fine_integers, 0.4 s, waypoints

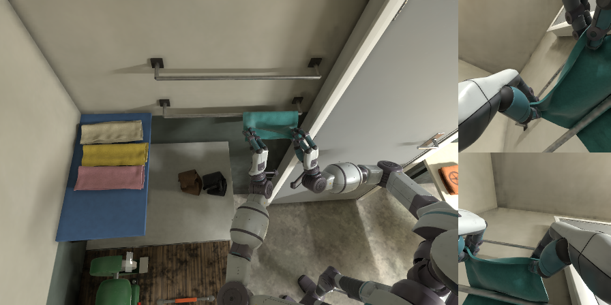R 693 -135 1290, 96 -17 23, -22 3 97, 0, tips 20 44 154, 27 62 154, 6 59 154. L 818 12 1288, 94 -25 21, 20 -5 -98, 0, tips 22 -45 154, 33 -63 155, 6 -59 154. Base. Camera 474 547 2227, 31 -38 -87, -68 -73 8
69346,-13531,129035,11093,9237,11756,0,2047,4432,15362,2720,6155,15436,614,5918,15410,81846,1157,128761,-9333,12211,-15050,0,2189,-4515,15422,3305,-6257,15502,611,-5914,15388,0,0,0

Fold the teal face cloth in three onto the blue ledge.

68967,-10955,134436,12160,10017,11275,14,2427,7351,14275,2879,4249,14651,680,5119,15003,81818,3564,134196,-9950,13448,-14675,0,2432,-7664,14135,2814,-4275,14558,676,-5187,14973,20,-7,4
